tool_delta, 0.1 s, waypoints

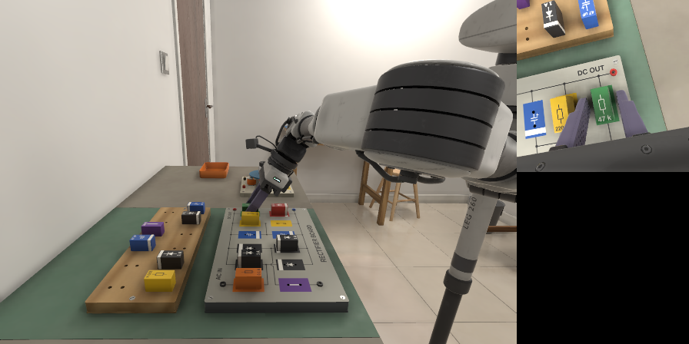R -14 269 586, -53 85 -1, -2 0 100, 37. Base. Camera 307, 0 29 96, 100 -1 0

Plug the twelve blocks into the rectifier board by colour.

R517499479500499500500 B500500500
